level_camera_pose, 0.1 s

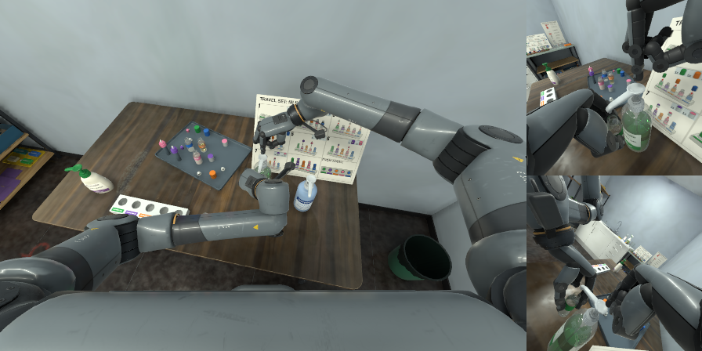R 1 518 439, -31 95 -6, -94 -31 -17, 0, tips 24 44 81, 23 47 124, 6 44 75, -13 40 67. L -15 608 372, 22 89 39, 86 1 -50, 21, tips 16 -27 123, 25 -63 125, 6 -66 124, -13 -42 56. Base. Head 0 57. Camera 727, 0 84 54, 100 0 0
R500630360469595494406469483000t500500500i500500500m500500500r500500500 L496652343522589539586501450021t500500500i500500500m500500500r500500500 B500500500 E500500

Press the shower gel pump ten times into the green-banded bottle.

R500631360469595495406469483000 L496652343522589540586501450006t502479494i499512496m500509497
